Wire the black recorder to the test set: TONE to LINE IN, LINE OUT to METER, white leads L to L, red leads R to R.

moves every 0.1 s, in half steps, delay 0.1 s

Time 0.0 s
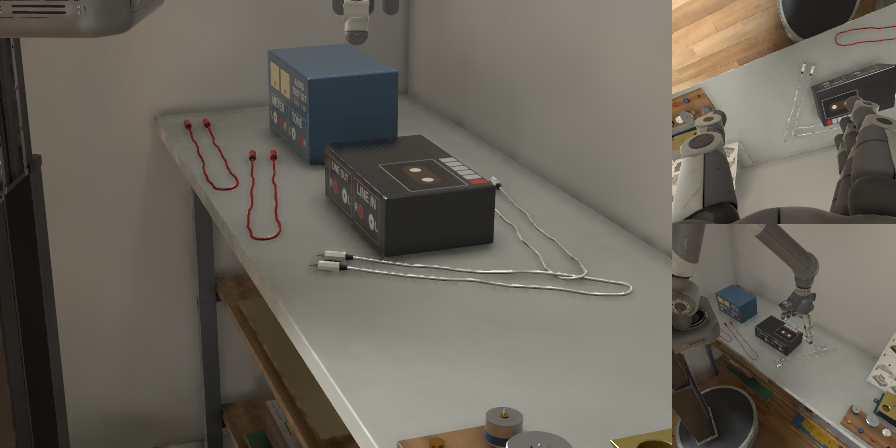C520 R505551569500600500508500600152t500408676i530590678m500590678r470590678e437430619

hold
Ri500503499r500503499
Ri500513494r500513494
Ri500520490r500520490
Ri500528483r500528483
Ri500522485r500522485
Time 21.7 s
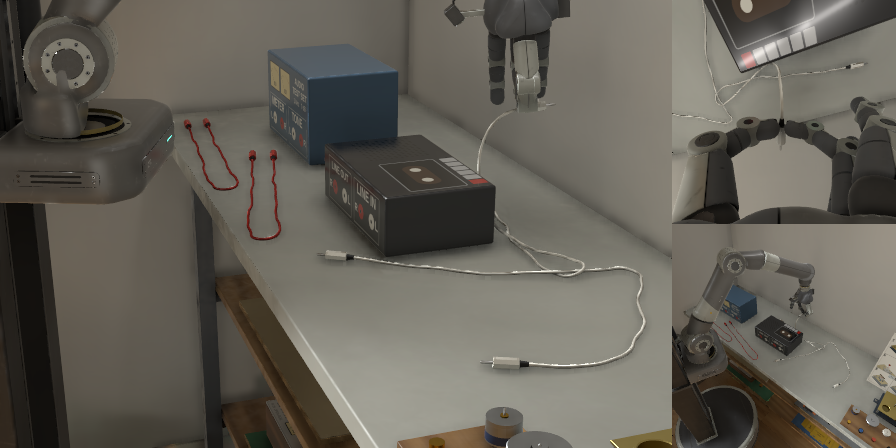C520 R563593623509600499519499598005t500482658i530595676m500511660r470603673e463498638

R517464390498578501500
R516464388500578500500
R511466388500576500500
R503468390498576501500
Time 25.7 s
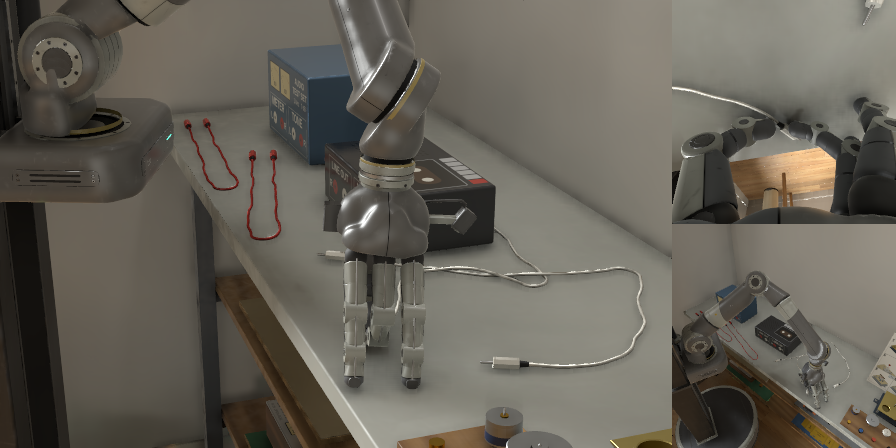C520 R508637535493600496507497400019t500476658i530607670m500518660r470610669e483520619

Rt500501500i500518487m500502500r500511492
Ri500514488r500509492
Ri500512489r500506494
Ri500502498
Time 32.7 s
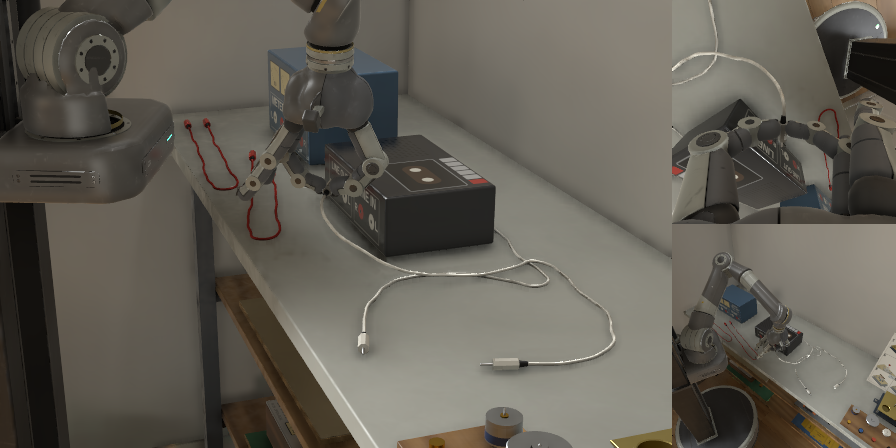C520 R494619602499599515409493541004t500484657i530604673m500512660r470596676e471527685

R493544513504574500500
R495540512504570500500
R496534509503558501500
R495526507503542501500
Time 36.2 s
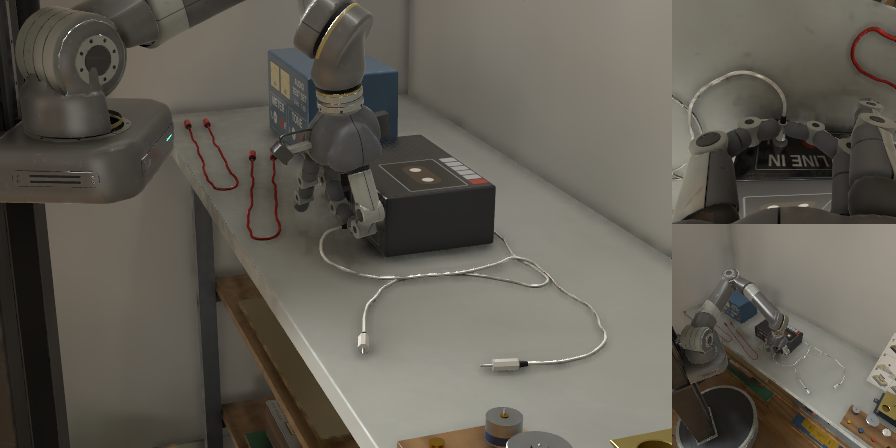C520 R502631608508598515457490590005t500483658i530604673m500511660r470594676e477548693

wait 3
R504500503t500505497i500502499m500492495r500500499
R501500502t500501500i500501500m500499500r500501500
Rt500498500m500501500r500500501
Rt500497500m500503500r500500501
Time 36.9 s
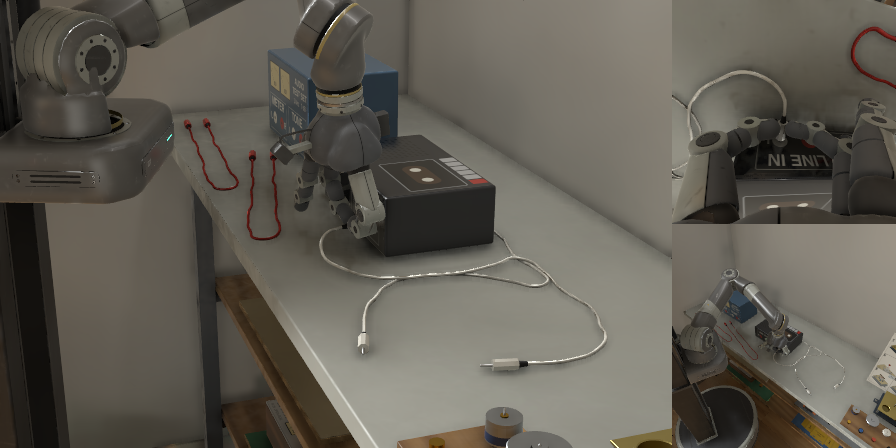C520 R502631608508598516457489590007t500482658i530603673m500512660r470595677e477548693

R501500502t500496500m500504500r500499500
Rt500496500i500502499m500504500r500502499
R497500499501502497500t500498500i500503498m500503500r500503498
R493502499r500505497
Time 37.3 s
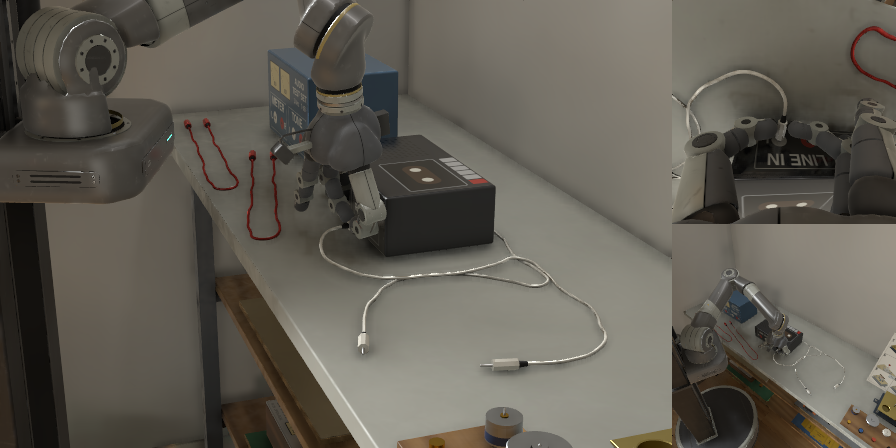C520 R502631608509598516457490589014t500479658i530604673m500516660r470596676e477548693

R487504498502504495500t500501500
R484504495503506492500t500506500i500518487m500496500r500528481
R487502496503504494500i500519485m500495500
R492502497503502496500t500506500
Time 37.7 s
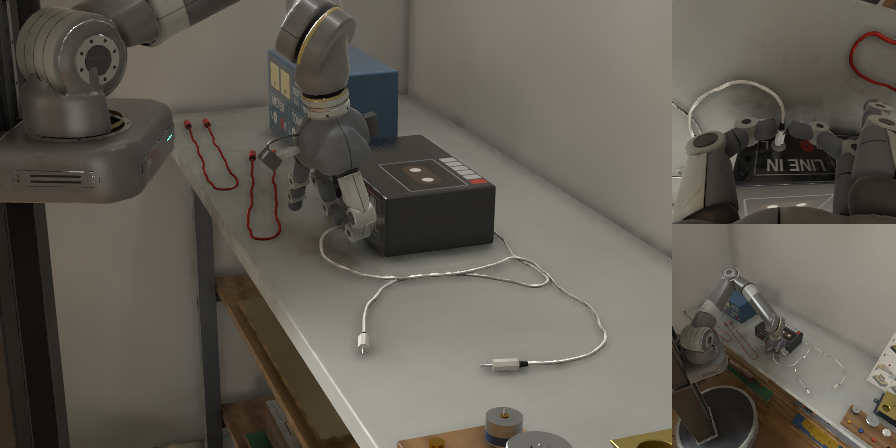C520 R499632608514597518459490591007t500483658i530619662m500513660r470621660e477546692

Rt500501500m500495500r500507494
R497500499t500498500m500495500
Rm500495500
Rt500503498i500503497m500498498r500499501
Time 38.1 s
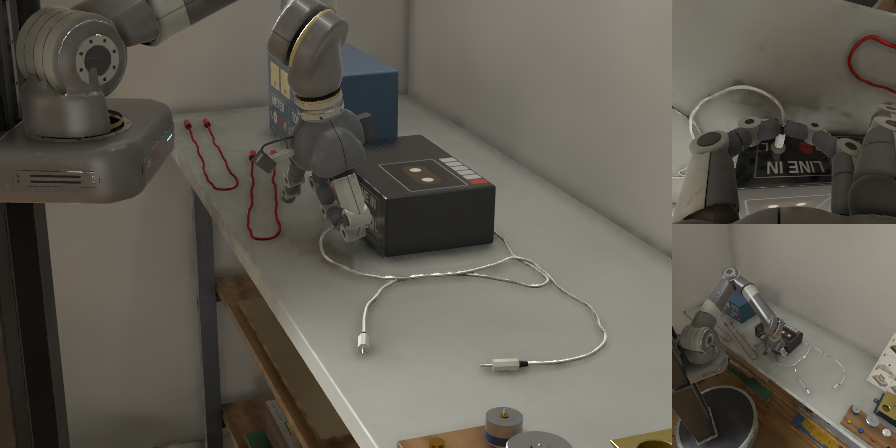C520 R499632607515597518459490591003t500482658i530620661m500509660r470624657e477546691

Rt500507497i500499501m500495496r500495504
Ri500495504r500493506
Ri500493506m500495497r500492506
Ri500492506r500492506
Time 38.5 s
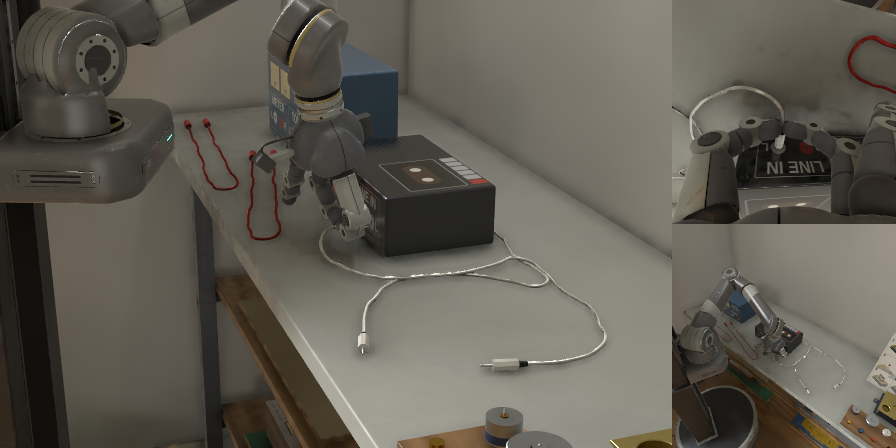C520 R499632607515597518459490591001t500485658i530616664m500509659r470618662e477546691

Ri500493505m500494497r500492506
R501500502t500505498r500492505
R504500503i500499501m500493497r500492505
R508498503505500502500m500493496r500492505
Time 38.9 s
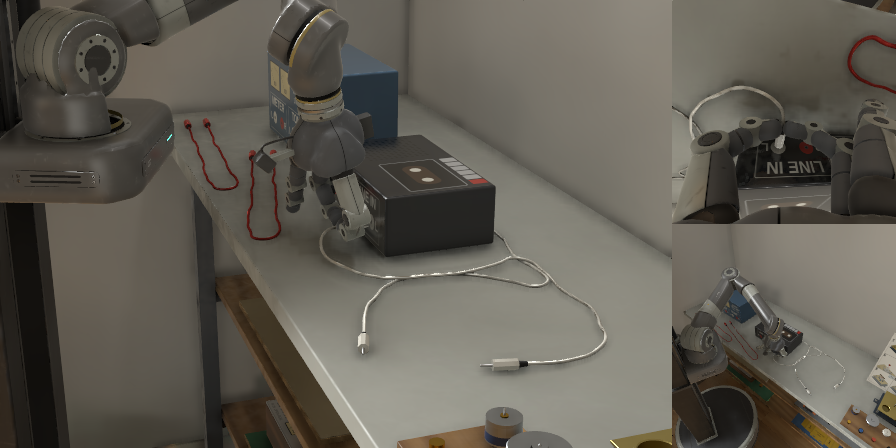C520 R499632608514597518459489591000t500485658i530607671m500509660r470607669e477546692

R511498503511500503500t500506497i500501499m500491495r500493504
R513500502521500505500t500507496m500490494r500493504
R511500503529500508500t500508496i500499500m500488494r500493504
R510500502532500510500t500509495i500497502m500487493r500494503
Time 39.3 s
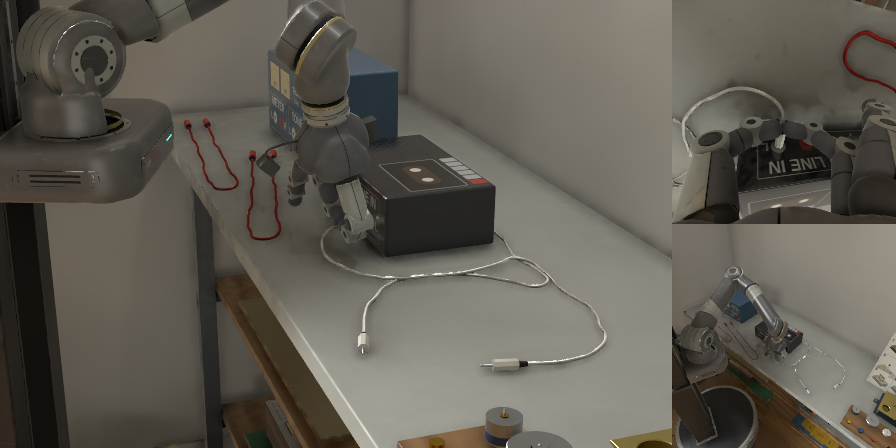C520 R500632608510594531461475588000t500485658i530607671m500509659r470600673e482539681

R510498502527500508500i500495503r500494503
R509498504505500502500
R510500506483498493500t500509495i500498501
R509498509471498488500i500499500
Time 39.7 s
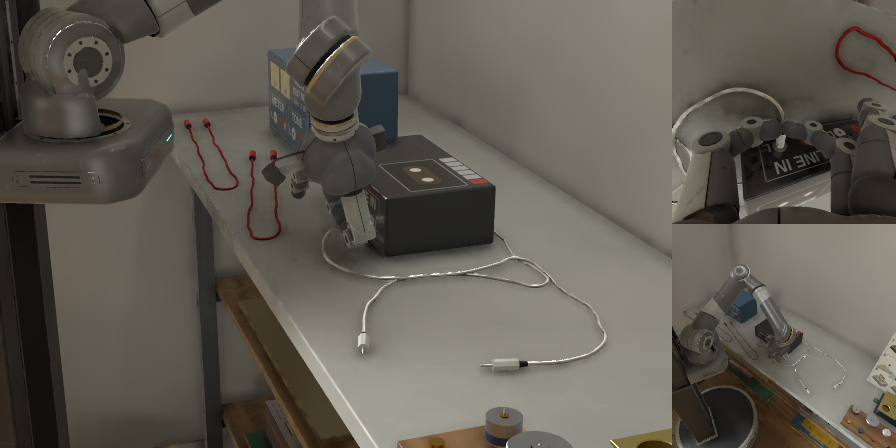C520 R500632608509593536461470587000t500486658i530603673m500508659r470595676e483537677

R510498506469500489500
R512500505476500492500i500498501
R512500505484498495500i500496502
hold
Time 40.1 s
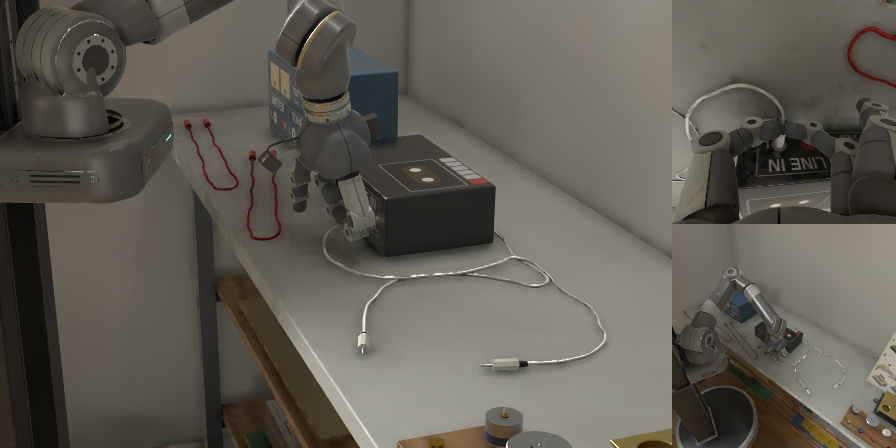C520 R500632608514597519460488591000t500486658i530601674m500508659r470595676e477546691

R509500504498500496500
R505500502499500498500
R500500500i500498501m500487493
R497500499
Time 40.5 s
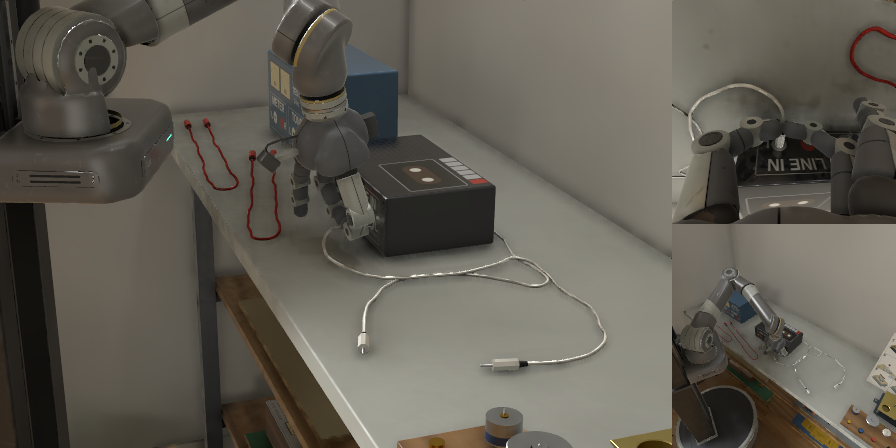C520 R500632608515597518460489591000t500486658i530598675m500508659r470595676e477546692

R496500500
hold
hold
R500500500
R503500501t500506496i500507496m500493495r500508496
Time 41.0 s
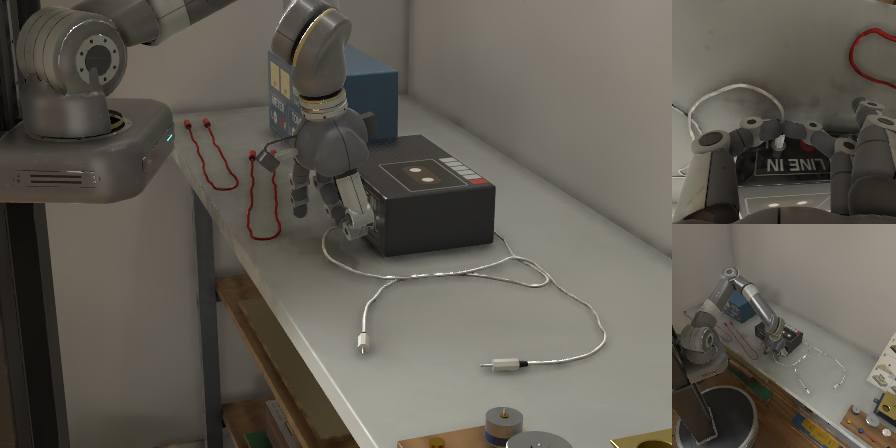C520 R500632608515597518460489591000t500486658i530597676m500508659r470595676e477546692

Rt500498499i500519488m500503499r500517491
Rt500494500i500521487m500510500r500525485
Rt500493500i500518488m500511501r500517489
Rt500493501i500512490r500514489
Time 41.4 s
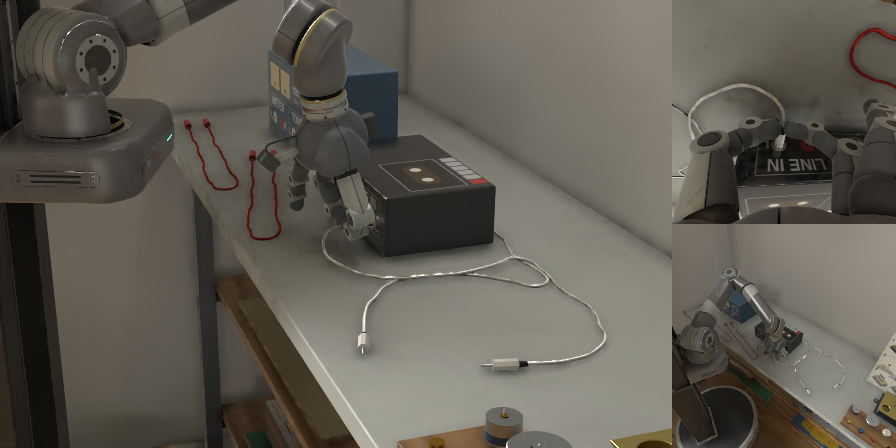C520 R500632608515597518460489591007t500483657i530616664m500514659r470615665e477546692

Rt500497500m500504501
Ri500504496
R499498498i500503497
R497496499i500503497
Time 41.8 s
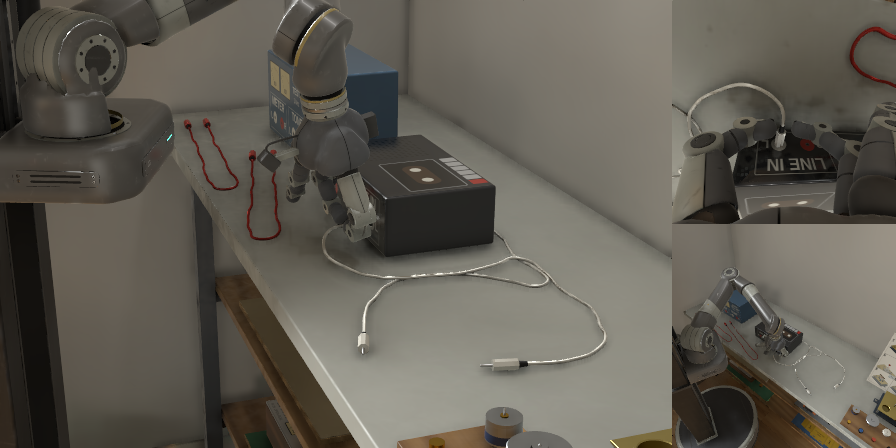C520 R500632608515597518460489591018t500478657i530620661m500519660r470624658e477546692

R495488498
R495480498t500496500i500503497m500504500
R492476497t500489501i500506494m500511500
R489478497
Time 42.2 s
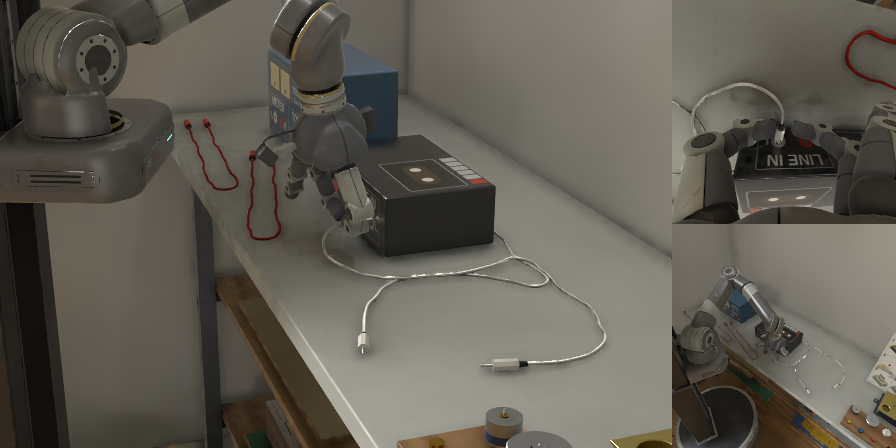C520 R499628607515597518460490591025t500475658i530618663m500523660r470624657e476543692

R492484497t500492500i500507494
R497490499
R500496500i500503497
Ri500503497
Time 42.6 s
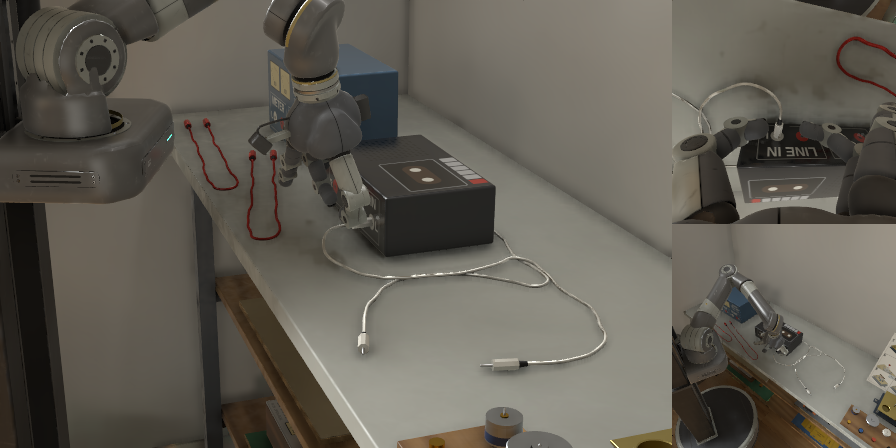C520 R498625607515597518460490591039t500468657i530623659m500530660r470624657e475541691

hold
Ri500505496
hold
Ri500503497 B493500503
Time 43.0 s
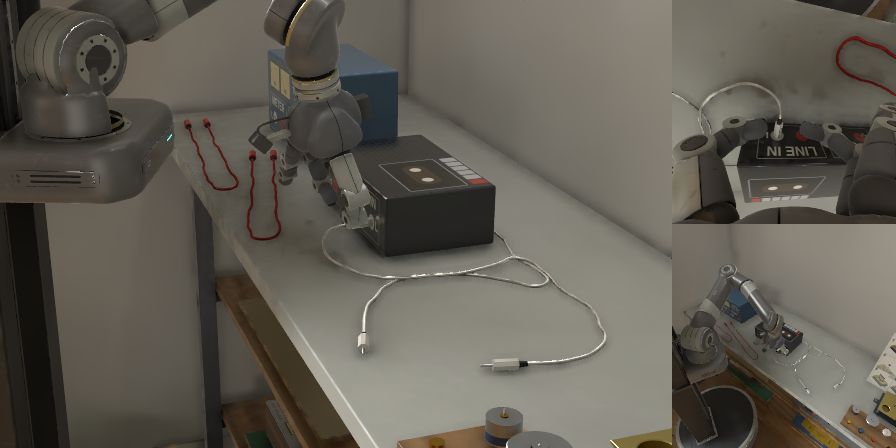C520 R498625607515597518460490591040t500467658i530624658m500530660r470624657e475541691

B481500509
B468500516
B456499522
R498498501 B447499527
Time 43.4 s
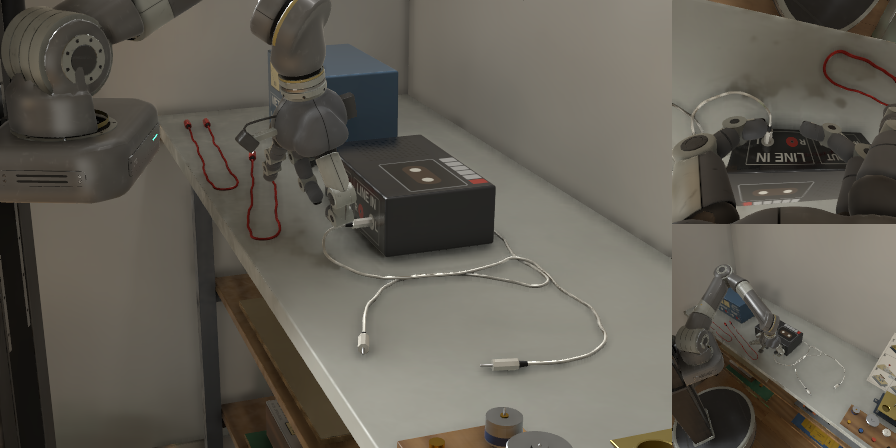C520 R489626611514597518457489590040t500467658i530625657m500530660r470624657e459541696

B442498528
B440498529
B440498528
B444499526
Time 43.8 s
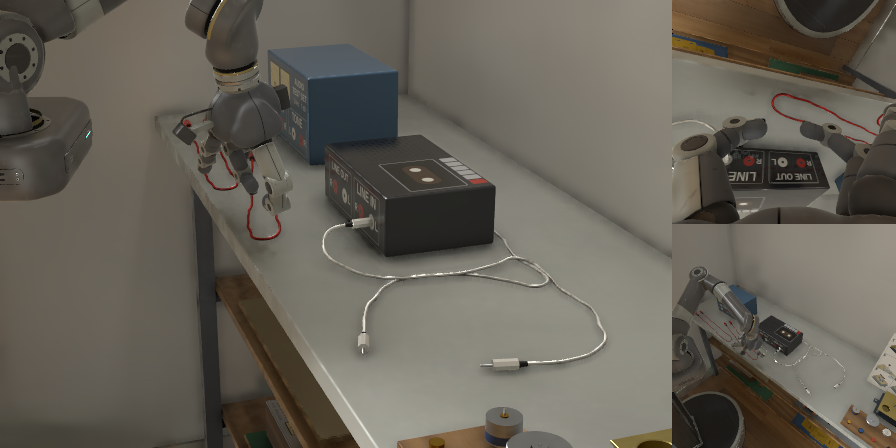C520 R464625621513597519449490585040t500467658i530625657m500530660r470624657e427541703

B450499523
B459499520
B470499515
B484500507
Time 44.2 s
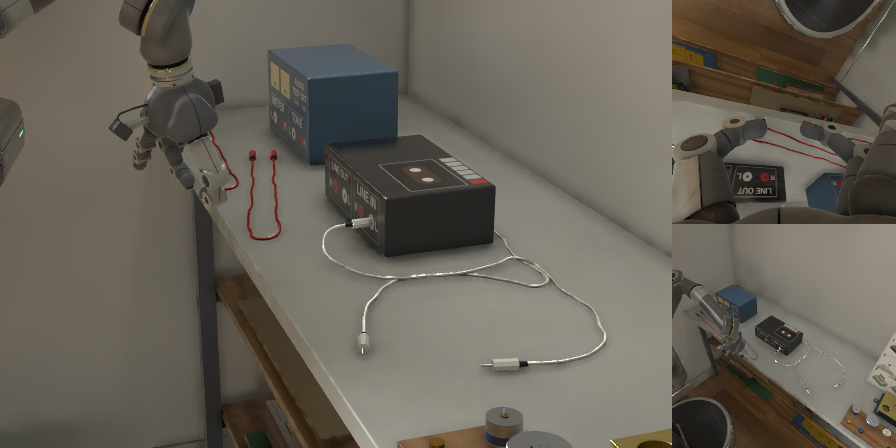C520 R444625627512597520443490582040t500467658i530625656m500530660r470624657e404541706

R504502498
hold
hold
hold
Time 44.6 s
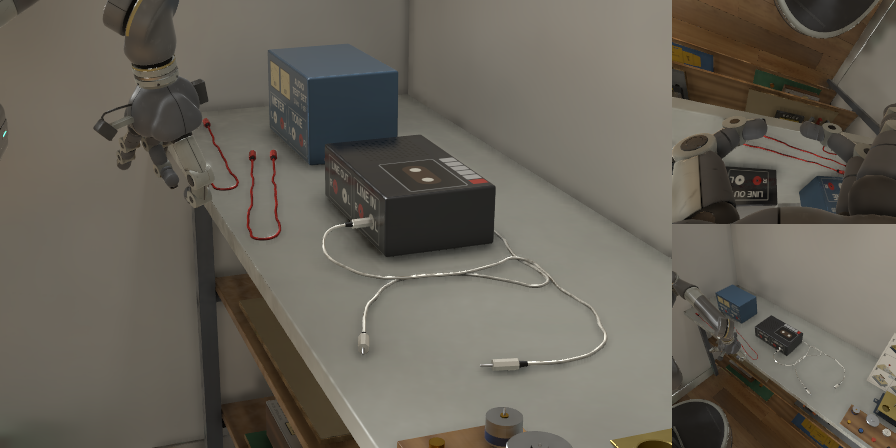C520 R442625627511597520443490581040t500467658i530625656m500530660r470624657e403541705

hold
hold
R500500504500494500500
R504500512498486501500
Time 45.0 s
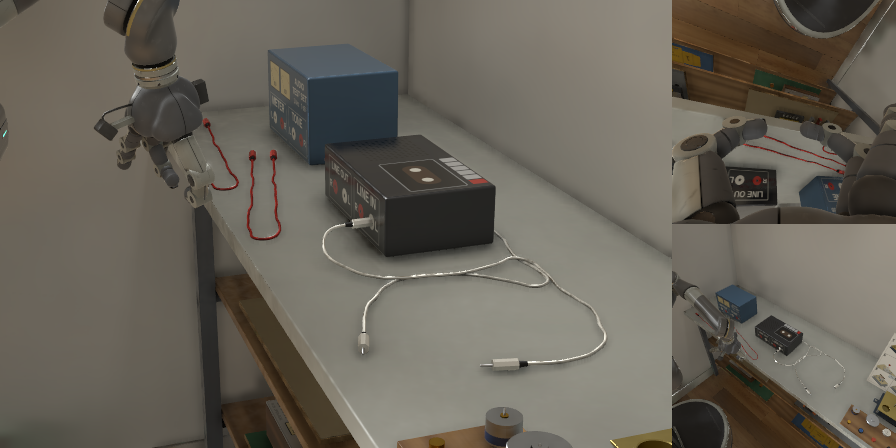C520 R442625628511597521441490580040t500467658i530625656m500530660r470624657e403541705

R508500528496468502500
R511500544493448504500
R515500560491430505500
R516502570488418504500
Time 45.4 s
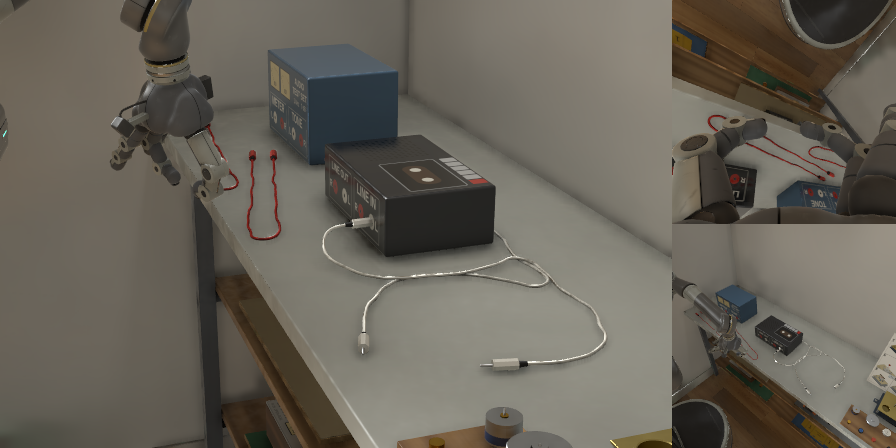C520 R444625635503598519420491560040t500467658i530625656m500530660r470624657e396537709

R519502576488412502500
R518500578487410500500
R518500578487410498500
R518502578488412495500
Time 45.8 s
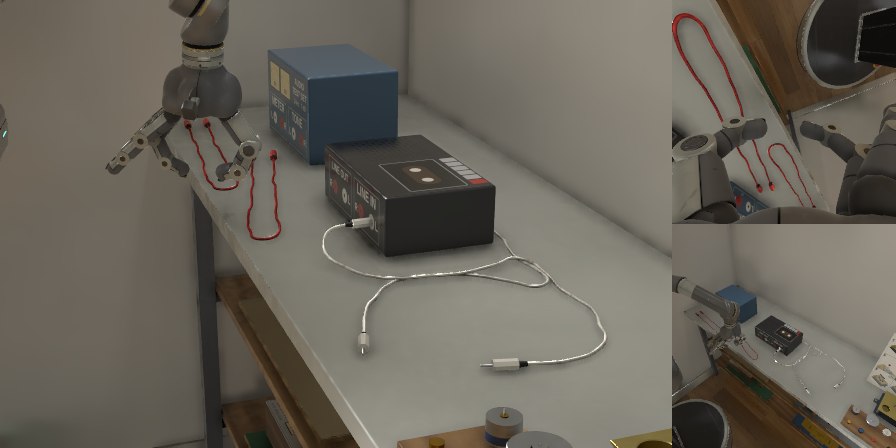C520 R448626652492599507400493496040t500467658i530625656m500530660r470624657e382534714

R518502578490412494500
R516502578491410491500
R516500578492410489500
R516500578495412487500
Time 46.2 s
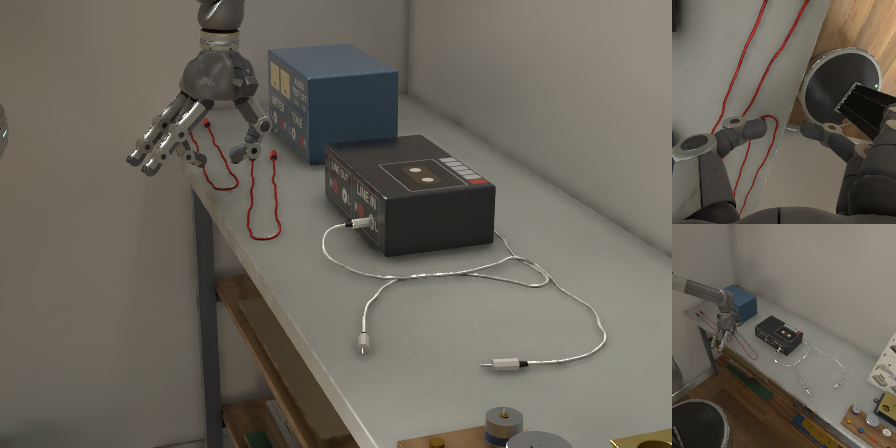C520 R452626669498600495426495433040t500467658i530625656m500530660r470624657e367530717

R517502577498412488500
R517502577498410488500
R517500575500410487500e467462481
R517500575504412487500e482456473
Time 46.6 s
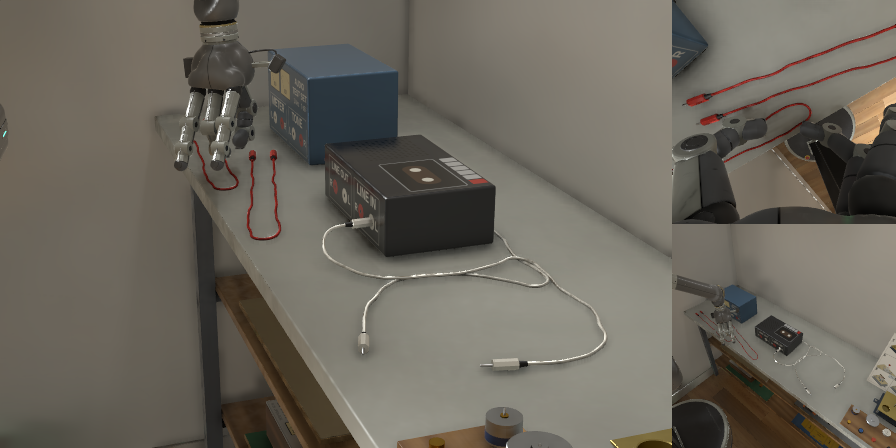C520 R456627686511599495486497401040t500467658i530625656m500530660r470624657e358522714

R517502572507414487500
R518502569508416489500
R514500558507430492500
R511500544508448494500
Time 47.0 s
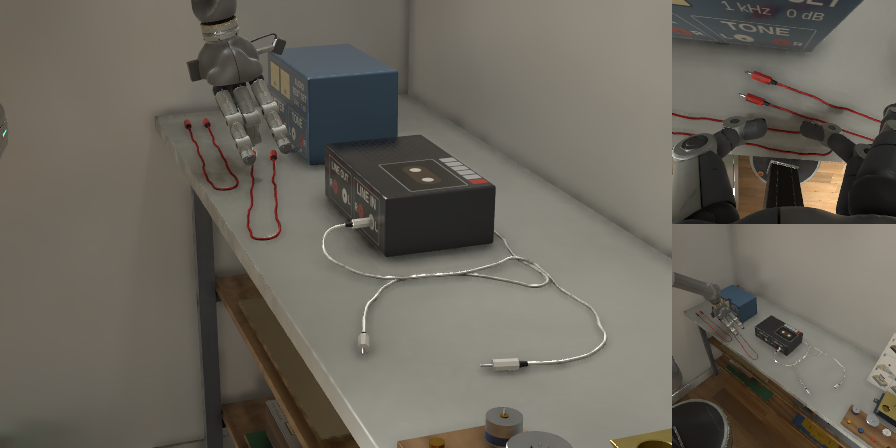C520 R460627703518598509550499413040t500467658i530625656m500530660r470624657e361512706

R507500526506468495500
R504500512504486498500
hold
R500500500500500500500
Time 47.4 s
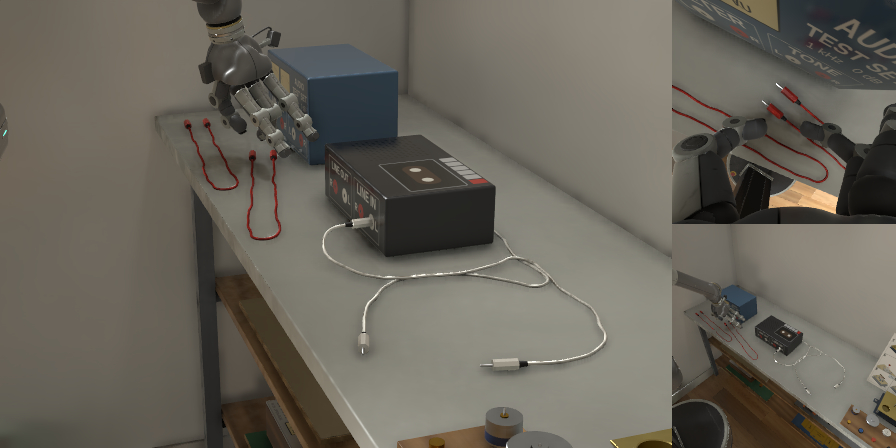C520 R461627708518597516567500426040t500467658i530625656m500530660r470624657e364509703

R499500498500500500500
hold
hold
R500506500501500497500
R499514503501500493500
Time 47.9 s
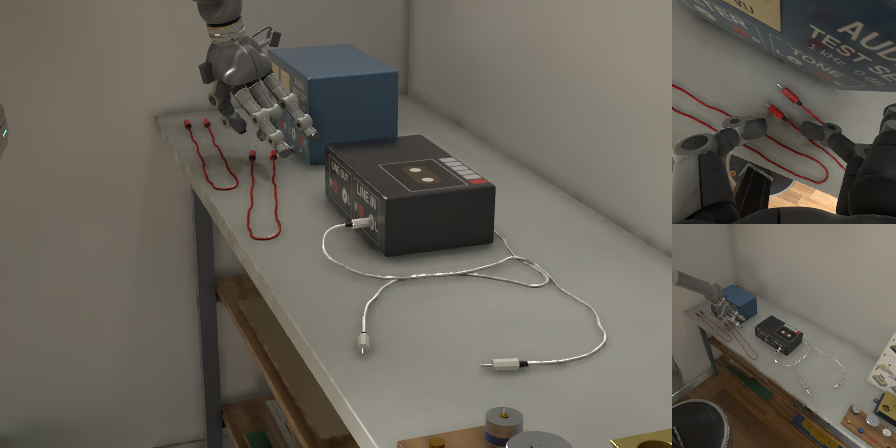C520 R461628708519597516567500426040t500467658i530625656m500530660r470624657e364509703

R499528507501500488500e487512514
R497538508502502486500
R497538506501502488500
R499530503t500505500m500496500
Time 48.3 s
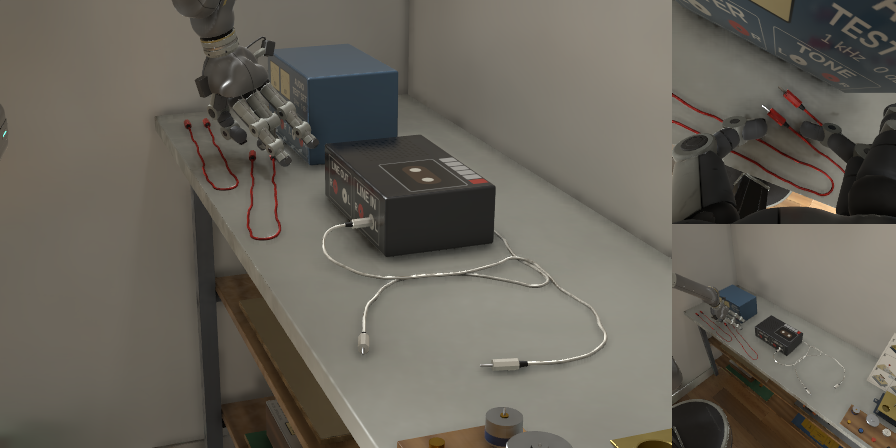C520 R461634710526595517566495425040t500467658i530625656m500530660r470624657e362512706

R500520500501500497500t500506500m500495500
R500512500m500495500
Rt500498500m500495500
Rm500495500
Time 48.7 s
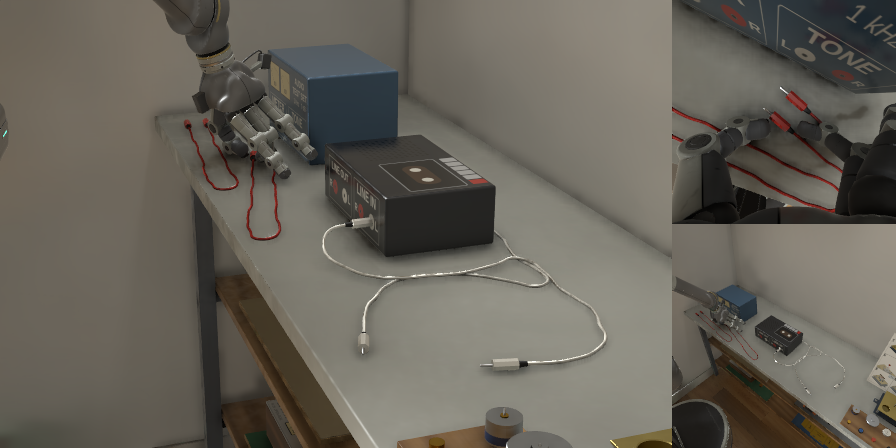C520 R461638710528594517566494425030t500472658i530625656m500525660r470624657e363513706

Rm500495500
Rm500495500
Rm500495500
Rm500495500
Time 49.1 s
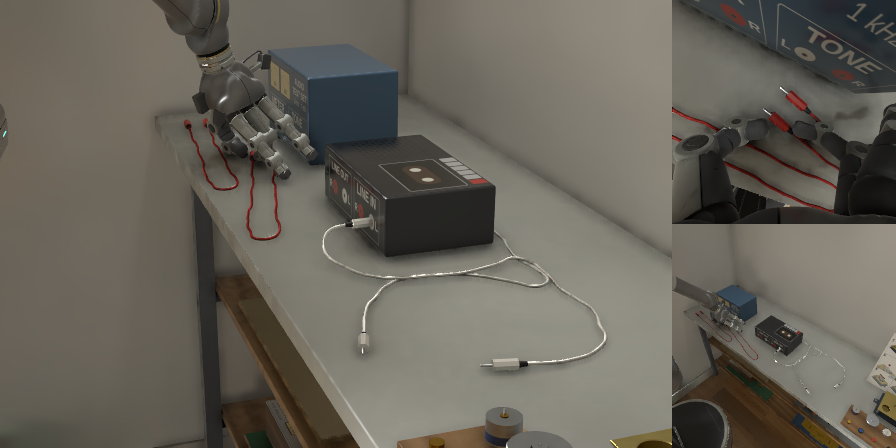C520 R461638710528594517566494425028t500469658i530625656m500520660r470624657e363513706

Rm500495500
Rm500495500
Rm500495500
Rt500503500m500499500
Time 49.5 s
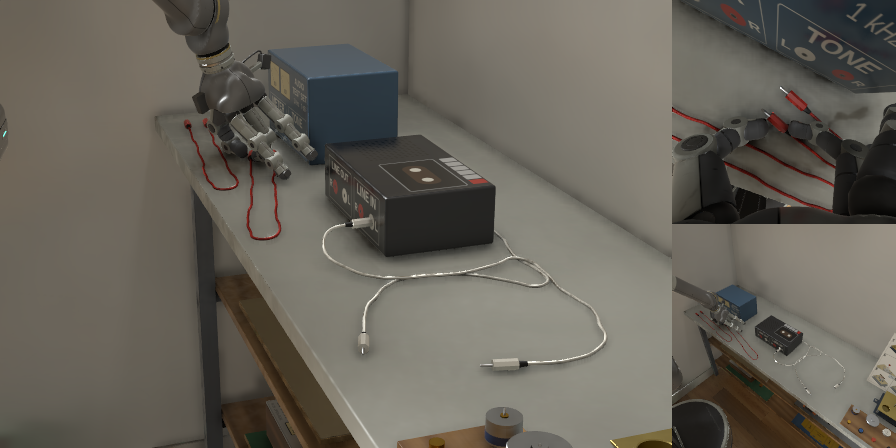C520 R461638710528594517566494425023t500468658i530625656m500514660r470624657e363513706

Rt500505499i500498502m500498498r500499501
Rt500507498i500493506m500495496r500493506
Rt500508497i500493506m500492495
Rt500507498i500492506m500492497r500492506
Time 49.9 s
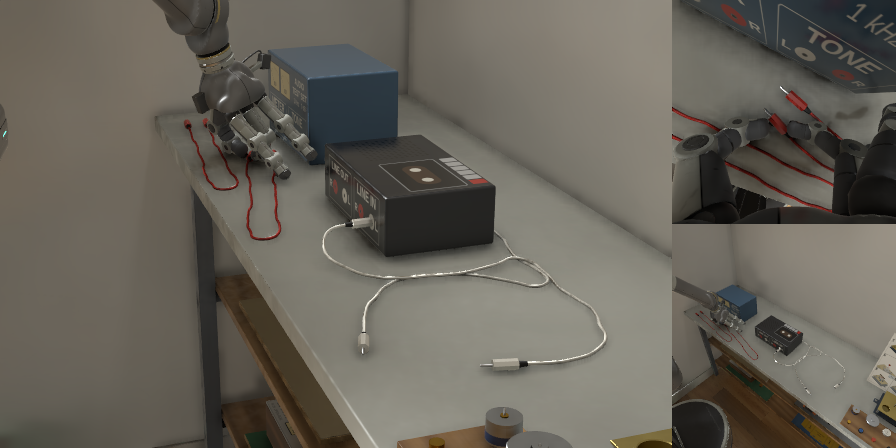C520 R461638710528594517566494425015t500472657i530621660m500511658r470621660e363513706

Rt500506499i500492506m500494498r500492506
Ri500492506m500495499r500492506
Rt500505499i500492505m500495498r500492506
Ri500492505m500494497r500492506
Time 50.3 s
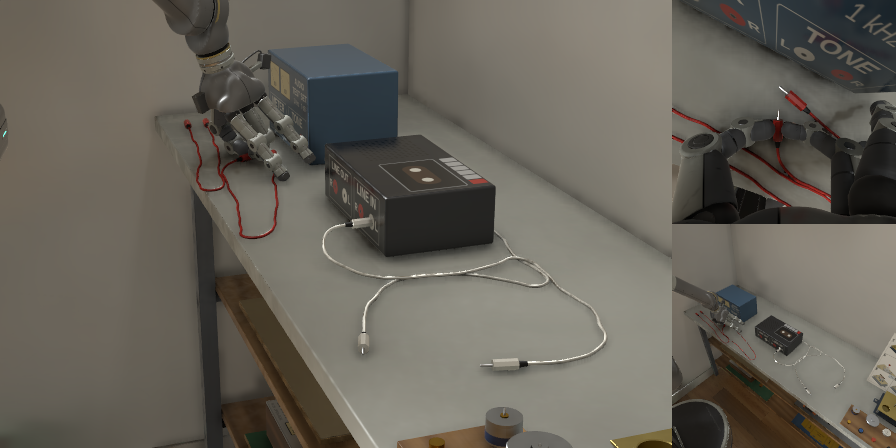C520 R461638710528594517566493425006t500477657i530612667m500507657r470616664e362513706

Rt500508498i500492505m500491497
Ri500492505m500490496r500492505
R498500501i500492505r500492505
R498500501t500508497i500494503r500492505
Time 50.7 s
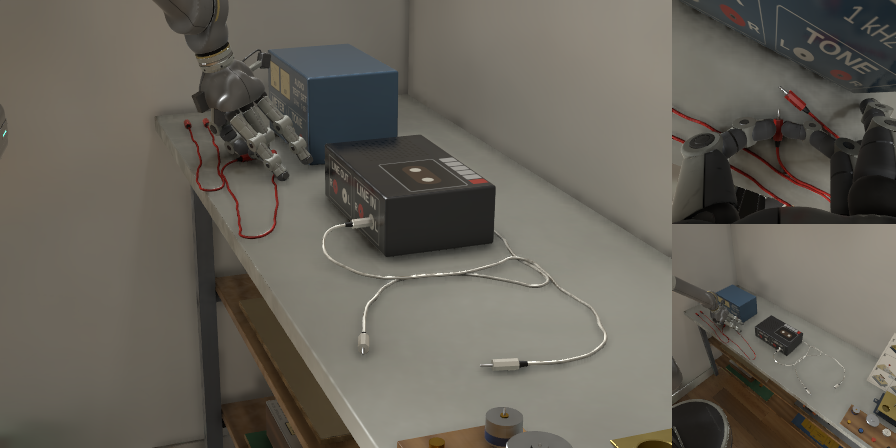C520 R461637709529594516566493425005t500478658i530601674m500507659r470613666e362513706

R499496494501498502500m500489494r500492505
R501490479499496503500i500498501r500492505
R502490461499494503500i500497501r500492505
R504494446496490502500r500492505
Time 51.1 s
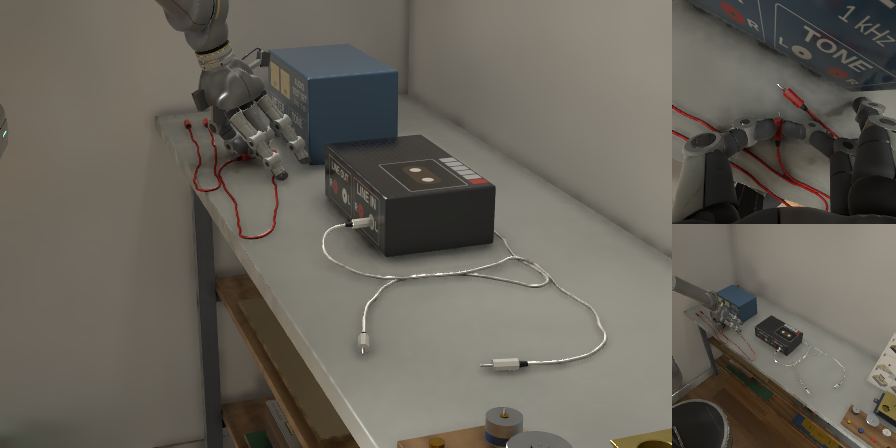C520 R461636706528595516568493427005t500478658i530598675m500507659r470606670e364511704

R503498440494490501500r500492504e523486479
R501500441495490503500e522490482
R502504452496492502500
R503508467496494502500t500509496m500488494r500496502
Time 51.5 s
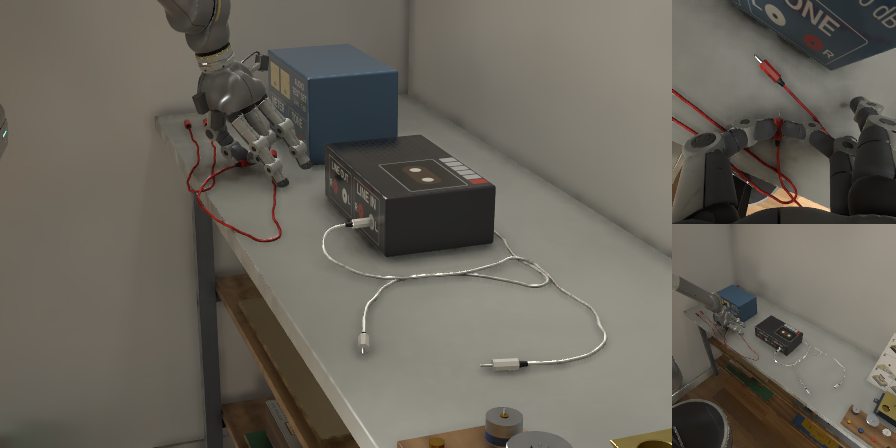C520 R461636694525596515573491433005t500478658i530595676m500507659r470598675e369508699

R501512484t500508496i500503499m500490495r500499500
R499512494500500500500t500505498i500514492m500500498r500508496
Rt500500499i500524485m500510500r500520488
Rt500498500i500521486m500513500r500523485
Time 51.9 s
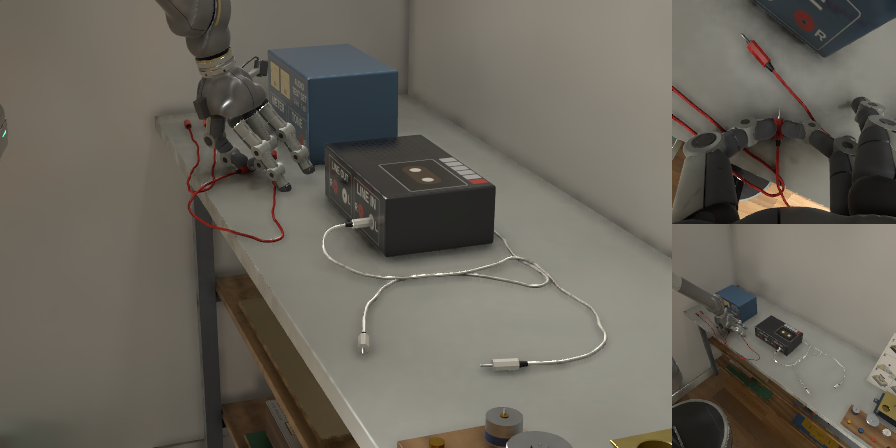C520 R461637691526596513575489435005t500479658i530602672m500508660r470603672e369508699

Rt500497500i500515490m500513501r500518487
Ri500509493m500507500r500511491
Rt500499500i500506495r500504496
Ri500502498r500501499
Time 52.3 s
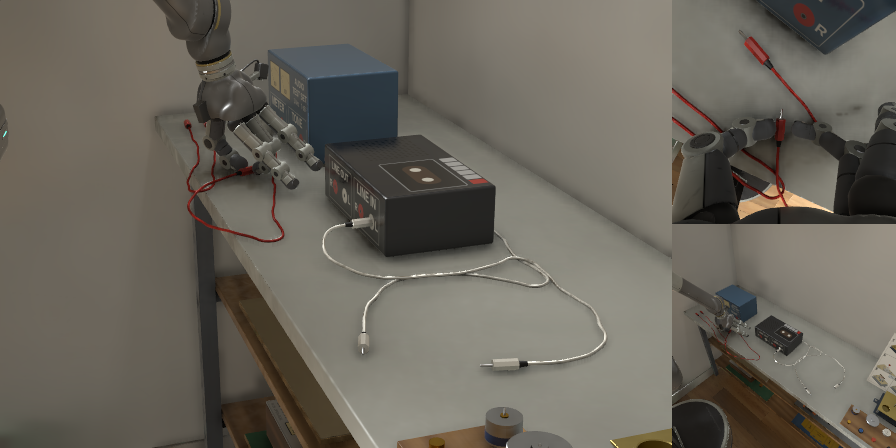C520 R461638690525596514575490434020t500477658i530623659m500521660r470625657e370508699

Ri500504496r500502498
Rr500503497
Rr500503497
Rr500503497
R500496500
